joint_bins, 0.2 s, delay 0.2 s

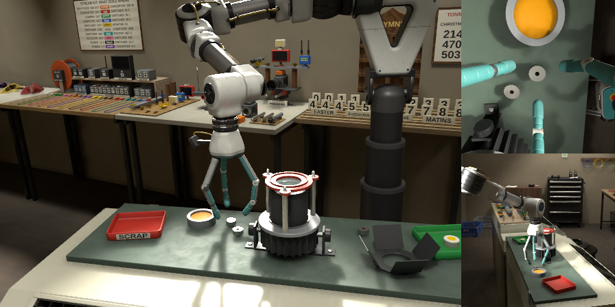R joints 59 79 -86 112 73 -68 -101, 439 -465 900, 0 0 -100, -74 67 0, 63, tips 0 -39 199, 32 18 199, -32 18 200. Torso joints 498. Base. Camera 1385 -335 1364, -94 -12 -32, -11 99 -5

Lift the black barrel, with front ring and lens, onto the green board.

139 132 141 134 142 107 140 170 128 119 128 136 133 128 120 133 128 128 128 128 128
